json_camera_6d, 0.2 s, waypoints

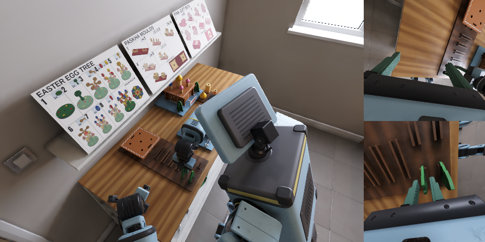R 11 266 1036, 1 68 73, 86 37 -35, 26. L -173 340 803, -5 32 94, 44 -84 31, 110. Base. Camera 1858, -1 -68 -74
{"right": {"position": [0.011, 0.266, 1.036], "rotation": [0.507, -0.632, 0.586, 0.862, 0.367, -0.349], "gripper": 0.026}, "left": {"position": [-0.173, 0.340, 0.803], "rotation": [-0.898, -0.428, 0.099, 0.437, -0.844, 0.312], "gripper": 0.110}, "base": [0.000, 0.000, 0.000]}

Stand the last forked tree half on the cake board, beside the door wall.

{"right": {"position": [0.011, 0.266, 1.036], "rotation": [0.507, -0.635, 0.583, 0.862, 0.365, -0.351], "gripper": 0.005}, "left": {"position": [-0.173, 0.340, 0.803], "rotation": [-0.898, -0.426, 0.107, 0.437, -0.843, 0.313], "gripper": 0.110}, "base": [0.000, 0.000, 0.000]}
